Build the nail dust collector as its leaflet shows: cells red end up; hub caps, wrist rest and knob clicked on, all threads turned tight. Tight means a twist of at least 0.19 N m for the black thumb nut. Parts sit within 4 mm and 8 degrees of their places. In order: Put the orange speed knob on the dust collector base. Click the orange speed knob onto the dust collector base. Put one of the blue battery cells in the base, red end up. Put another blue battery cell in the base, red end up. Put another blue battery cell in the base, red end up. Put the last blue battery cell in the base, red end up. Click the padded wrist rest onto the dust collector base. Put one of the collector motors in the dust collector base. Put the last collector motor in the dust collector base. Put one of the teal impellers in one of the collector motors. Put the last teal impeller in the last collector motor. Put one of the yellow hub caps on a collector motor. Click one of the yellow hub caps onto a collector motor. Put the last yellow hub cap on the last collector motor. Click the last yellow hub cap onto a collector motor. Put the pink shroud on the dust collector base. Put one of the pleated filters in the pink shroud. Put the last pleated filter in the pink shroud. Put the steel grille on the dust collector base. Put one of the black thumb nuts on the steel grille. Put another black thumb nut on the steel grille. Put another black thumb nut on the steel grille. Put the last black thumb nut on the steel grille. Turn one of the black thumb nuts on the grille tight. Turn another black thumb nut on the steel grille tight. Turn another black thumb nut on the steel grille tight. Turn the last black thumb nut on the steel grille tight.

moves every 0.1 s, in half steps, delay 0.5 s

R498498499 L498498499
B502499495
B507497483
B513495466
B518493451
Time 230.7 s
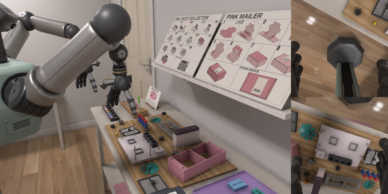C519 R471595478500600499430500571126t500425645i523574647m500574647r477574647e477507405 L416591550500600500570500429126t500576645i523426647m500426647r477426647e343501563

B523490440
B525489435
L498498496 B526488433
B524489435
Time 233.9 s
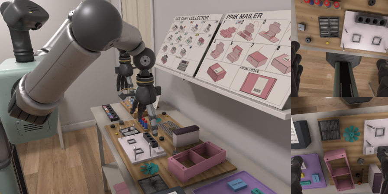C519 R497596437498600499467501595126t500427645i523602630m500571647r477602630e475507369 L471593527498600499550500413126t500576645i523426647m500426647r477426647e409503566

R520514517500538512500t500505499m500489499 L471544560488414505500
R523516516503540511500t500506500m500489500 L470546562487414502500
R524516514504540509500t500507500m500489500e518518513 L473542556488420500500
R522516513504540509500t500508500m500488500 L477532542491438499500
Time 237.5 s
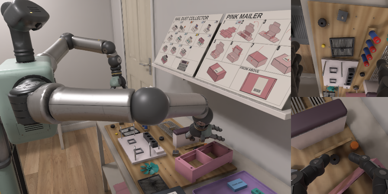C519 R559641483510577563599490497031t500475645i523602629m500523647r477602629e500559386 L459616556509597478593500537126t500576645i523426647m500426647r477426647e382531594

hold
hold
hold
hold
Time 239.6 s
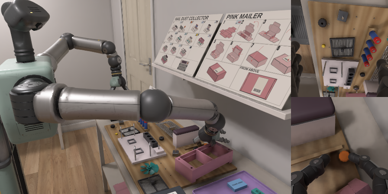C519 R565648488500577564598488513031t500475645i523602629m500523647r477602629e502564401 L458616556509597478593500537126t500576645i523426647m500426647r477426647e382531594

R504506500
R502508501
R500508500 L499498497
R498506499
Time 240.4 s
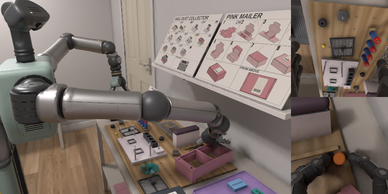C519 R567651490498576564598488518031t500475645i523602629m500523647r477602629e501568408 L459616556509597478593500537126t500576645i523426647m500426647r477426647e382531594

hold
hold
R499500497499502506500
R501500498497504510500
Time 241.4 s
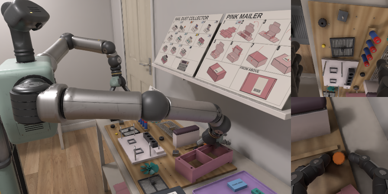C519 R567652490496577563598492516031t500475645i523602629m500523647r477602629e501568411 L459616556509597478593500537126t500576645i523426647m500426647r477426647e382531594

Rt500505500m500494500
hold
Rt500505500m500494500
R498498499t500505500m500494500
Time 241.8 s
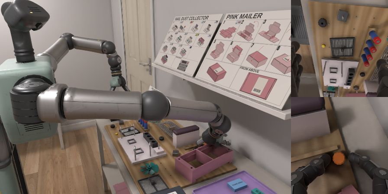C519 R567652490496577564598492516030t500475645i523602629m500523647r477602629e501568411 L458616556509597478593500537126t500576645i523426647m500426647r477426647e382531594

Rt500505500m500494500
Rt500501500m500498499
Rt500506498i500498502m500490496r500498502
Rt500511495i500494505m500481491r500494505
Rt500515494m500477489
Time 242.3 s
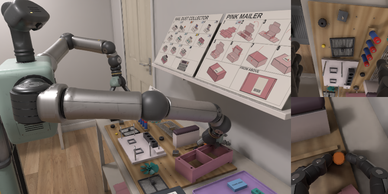C519 R567652490496577564598492516020t500480645i523602629m500517647r477602629e501568411 L459616556509597478593500537126t500576645i523426647m500426647r477426647e382531594

R497496498i500494505r500494505
R493490496499500497500t500515494i500494505m500477490r500494505
R485480494501500494500i500493505r500494505
R477468488502500492500i500493505m500478490r500493505
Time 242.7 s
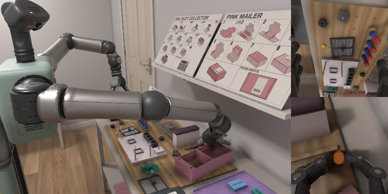C519 R567652490496577564598492516017t500481645i523601631m500515647r477601631e501568411 L459616556509597478593500537126t500576645i523426647m500426647r477426647e382531594

R466460482502500492500
R456450481i500494503
R442446480499496497500i500495503r500497502
R423450480500484500500
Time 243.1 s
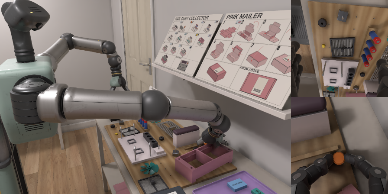C519 R566650489497577564598490516016t500482645i523594637m500515646r477594636e502566407 L459616556508597478593500537126t500576645i523426647m500426647r477426647e382531594

R406460482499472502500i500495503r500497502e492462455
R396466480498464503500i500496502r500499501
R388472477497456505500
R389478467497446505500r500501499
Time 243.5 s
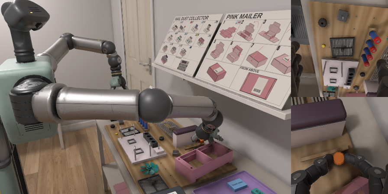C519 R557640485500577564598486517016t500482645i523586641m500515646r477589640e501559390 L459616556508597478593500537126t500576645i523426647m500426647r477426647e382531594

R402484458497438505500i500498501r500502499e498460508
R417494455495432504500
R433506467495430504500
R448522502497432505500
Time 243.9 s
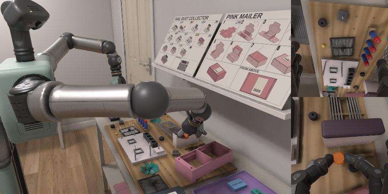C519 R535633481483577561591488541016t500482645i523582644m500515646r477587641e498552381 L458616556508597478593500537126t500576645i523426647m500426647r477426647e382531594

R461536535498438503500
R471540541499454502500
R483530529498476499500
R491516511500490500500
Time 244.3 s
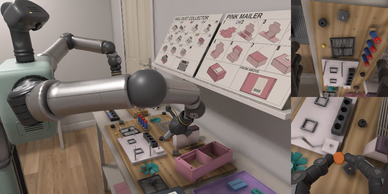C519 R516632472455578544562491578016t500482645i523580645m500515646r477587641e499544386 L458616556509597478593500537126t500576645i523426647m500426647r477426647e382531594

R496504500
R499500497
hold
hold
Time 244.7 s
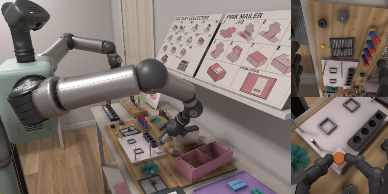C519 R510639479442577526533493594016t500482645i523580645m500515646r477587641e500544408 L459616557508597478593501537126t500576645i523426647m500426647r477426647e382531594

R499504497
R500508496
R500510496
R499510497
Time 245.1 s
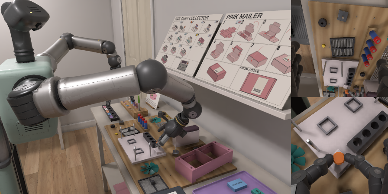C519 R510640479442577525532493595016t500482645i523580645m500515646r477587641e501545409 L458616556509597478593500537126t500576645i523426647m500426647r477426647e382531594

R498510496
R498510496
R498512499
R498510499
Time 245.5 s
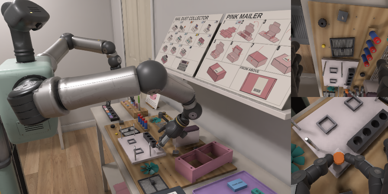C519 R510642479442577525532493595016t500482645i523580645m500515646r477587641e501546410 L458616556509597478593500537126t500576645i523426647m500426647r477426647e382531594

hold
R498498499
hold
hold
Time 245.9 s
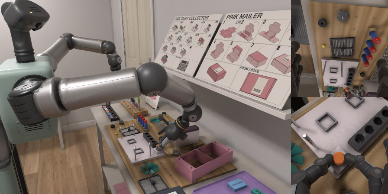C519 R510644479442577525532493595016t500482645i523580645m500515646r477587641e501547410 L458616556509597478593500537126t500576645i523426647m500426647r477426647e382531594

hold
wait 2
Rt500510496m500484494r500501499
Rt500503499m500495499r500501500
Rt500499500m500501500
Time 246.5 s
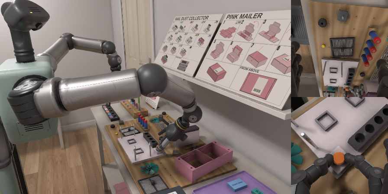C519 R510644479442577525532493595016t500482644i523580645m500515646r477587641e501548410 L458616556509597478593500537126t500576645i523426647m500426647r477426647e382531594

Rr500501499
Rt500499500
Rm500501500r500499501
Rt500498500m500502500r500498502
Rt500498500m500503500r500498501
Rt500498500m500502500r500501500
Ri500501499r500503498
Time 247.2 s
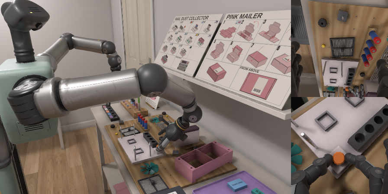C519 R510644479442577525532493595020t500480645i523580645m500517647r477587641e501548410 L458616556509597478593500537126t500576645i523426647m500426647r477426647e382531594

R498496496498500499500t500500499i500512493m500501500r500510493
R498488496497500493500t500501500i500517490m500501500r500511492
R497480498495500488500i500516489r500510492
R496482500493500484500i500511492m500501500r500509493e499486495
R496490500491502480500i500508493r500506495
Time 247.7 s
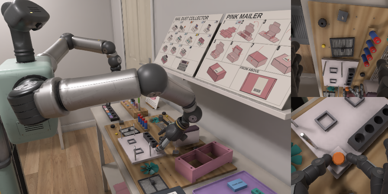C519 R510645479442577525532493595024t500477645i523580645m500519647r477587641e501548410 L458616556509597478593500537126t500576645i523426647m500426647r477426647e382531594

R496494500490502478500r500505496
R496494500490500478500i500504497
R495492501490500478500r500502498
R495494501490502478500t500499500r500501499
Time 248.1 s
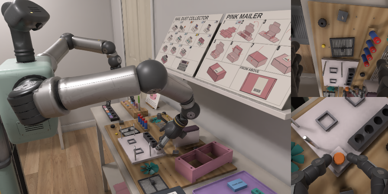C519 R510642479448582523531494595024t500478645i523596634m500520647r477598633e500544408 L458616556509597478593500537126t500576645i523426647m500426647r477426647e382531594

R496494500491502476500
R496494500490500478500r500502498
R494494499488500477500r500502498
R493494500488500477500
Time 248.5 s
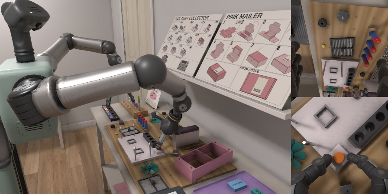C519 R510641479462591516531496595024t500478645i523603629m500520647r477602630e500540408 L458616556509597478593500537126t500576645i523426647m500426647r477426647e382531594

R496494500490500478500
R496494500490500478500
R496496500492502479500
R496496500492502482500
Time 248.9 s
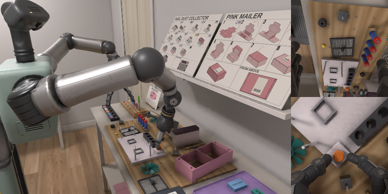C519 R509640479479597509531498595025t500478645i523603629m500520647r477601630e498535409 L458616556508597478593500537126t500576645i523426647m500426647r477426647e382531594

hold
hold
hold
hold
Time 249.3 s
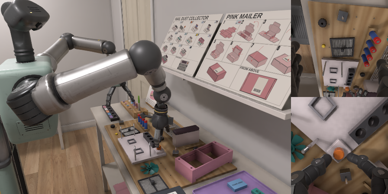C519 R509639479495600502532500595025t500478645i523603629m500520647r477601631e497531414 L458616556509597478593500537126t500576645i523426647m500426647r477426647e382531594

Rm500499500r500502498
Rt500504500m500496500
Rt500505500m500494500
hold
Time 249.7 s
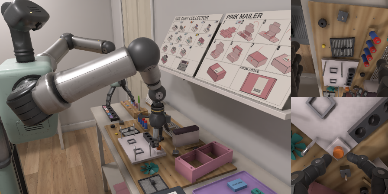C519 R509639479500600500532500595025t500478645i523603629m500520647r477601631e496530415 L458616556509597478593500537126t500576645i523426647m500426647r477426647e382531594

Rt500505500m500494500
Rt500505500m500494500
Rt500505500m500494500
Rt500505500m500494500
Rt500505500m500494499
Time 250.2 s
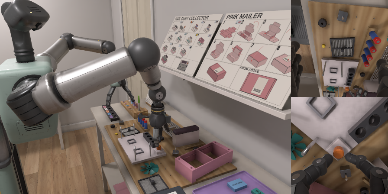C519 R509639479500600500532500595017t500481645i523603629m500516647r477600631e496530415 L458616556509597478593500537126t500576645i523426647m500426647r477426647e382531594

Rt500505500m500494499
Rt500505500m500496500
Rt500505500
Rt500501500m500499500
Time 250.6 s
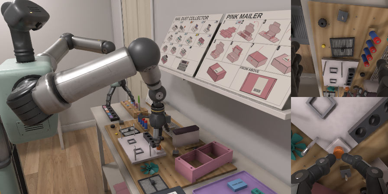C519 R509639479500600500532500595006t500486645i523603629m500510647r477600631e496530415 L458616556509597478593500537126t500576645i523426647m500426647r477426647e382531594

Rt500504498i500499501m500493497r500501499
Rt500504498i500497503r500499501
R499502497i500495504r500498502
R499510497i500495504r500498502
R498512496r500498502
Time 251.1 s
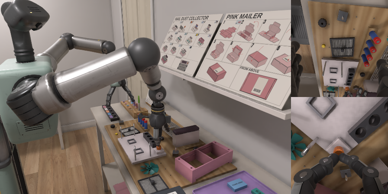C519 R509639479500600500532500595000t500491645i523602630m500505647r477600632e496530415 L458616556509597478593500537126t500576645i523426647m500426647r477426647e382531594

Ri500495503
Rt500505498i500495503m500492496
Rt500508497i500493505m500487494r500498502
Rt500509496i500494504m500486493r500496503
R498506499i500493504r500494504
R498512499i500493504r500495504
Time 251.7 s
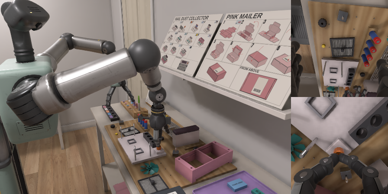C519 R509641479500600500532500595000t500491645i523597634m500505647r477597634e496531415 L458616556509597478593500537126t500576645i523426647m500426647r477426647e382531594

R498516499i500493504e500506512
R498522499i500494503
R500524500500498500500i500494503
R498528499i500495502r500499500
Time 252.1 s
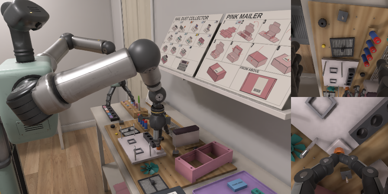C519 R509641479500600500532500595000t500492644i523589639m500504646r477592638e496531416 L458616556509597478593500537126t500576645i523426647m500426647r477426647e382531594

R499530497m500487494
Ri500498501r500498501
R499520497r500495503
R499506497r500494503
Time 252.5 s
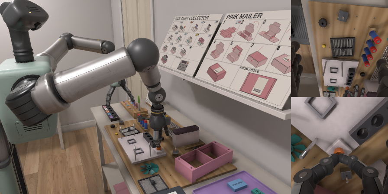C519 R509641479500600500531500595000t500491644i523581643m500504646r477590640e496530417 L458616556509597478593500537126t500576645i523426647m500426647r477426647e382531594

R499502497
R498500499
Rr500497501
Rr500496502
hold
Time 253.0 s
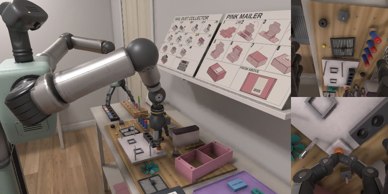C519 R509641479500600499531501595000t500491644i523578645m500504646r477586642e496531417 L458616556509597478593500537126t500576645i523426647m500426647r477426647e382531594

Li500498499r500498499
Li500490495r500490495
Li500483491r500486493
Li500478487r500480489
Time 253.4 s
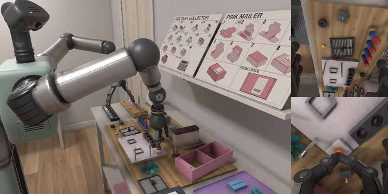C519 R509641479500600499531501595000t500491644i523578645m500504646r477581644e496530416 L458616556509597478593500537126t500576645i523426647m500426647r477426647e382531594

Li500484490r500483489
Rt500508497m500488494 Li500489492r500487491
Rt500507497 Li500493494r500490492
Li500494496
Rm500489494 Li500496497
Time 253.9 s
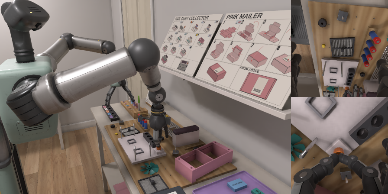C519 R509641479500600499531501595000t500491644i523578645m500504646r477578645e496530416 L458616556509597478593500537126t500576645i523415641m500426647r477416642e382531594

R499488497t500501498i500503499m500495496r500503498 L509502493502500501500t500496500m500504500
R499468497t500483501i500513493m500516501r500513493 L525510485506500501500t500493500m500507500
R499456490501492498500t500464501i500516491m500538502r500517490 L548518475510500503500t500490500m500510500
R498456480499476497500t500463501i500518489m500543502r500518489 L570526465513500505500t500489500m500511500
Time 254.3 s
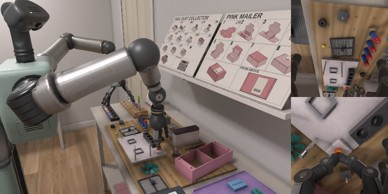C519 R509641479500600499531501595000t500491644i523578645m500504646r477578645e496530416 L458616556509597478593500537126t500576645i523401631m500426647r477400631e382531594

R500464465499452495500t500470499i500515489m500532500r500513491 L584534457516500505500t500490500m500511500
R499472451500430493500i500510492r500510492e492474451 L590538454518500506500t500492500m500511500
R496476440501418491500t500492499m500505499e494482436 L588536454518500506500t500494500m500511500
R497476435502412489500t500497500i500504496r500503497e497496419 L585534455519500504500t500495500m500511500
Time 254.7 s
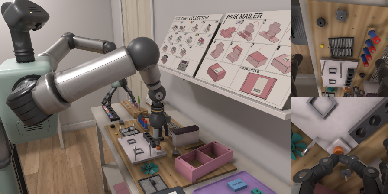C519 R509637479500600500530500595006t500486644i523584642m500509646r477584642e495527414 L462618555508598480593500537122t500571645i523398629m500431647r477397629e391529592

R497476435503410490500e493500410 L564532466514500504500t500494499m500511500
R496474437505410491500t500501500m500499499e489512401 L536530482508500502500t500493499m500511500
R496474440505410491500t500501500i500503498r500502498e484516398 L513520494t500492499m500511500
R496474440507410492500e481530398 Lt500491500m500512500
